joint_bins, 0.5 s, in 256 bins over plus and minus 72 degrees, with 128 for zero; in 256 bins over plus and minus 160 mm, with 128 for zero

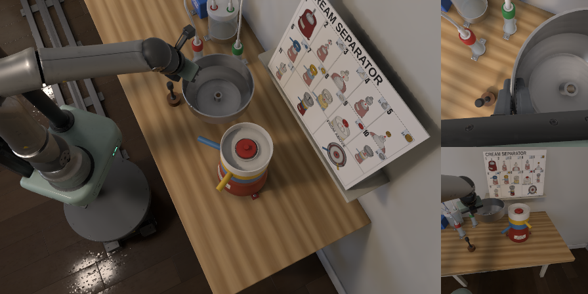R joints -90 -1 -51 109 18 46 138, 388 344 1036, 20 46 -87, 94 -32 5, 5. Torso joints 376. Base. Camera 647 -172 1934, -11 33 -94, 95 31 -1

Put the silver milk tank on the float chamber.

143 137 121 100 137 154 120 0 128 128 128 128
